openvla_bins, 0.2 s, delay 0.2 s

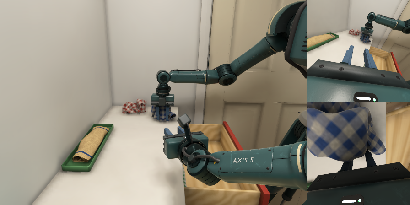R 46 77 1047, 1 96 29, 99 3 -12, 33. L 61 89 639, -23 -23 94, 97 -8 22, 32. Base. Camera 1208, 0 -95 -32

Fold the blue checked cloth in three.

128 131 129 128 128 128 77 128 128 128 128 128 128 73 128 128 128
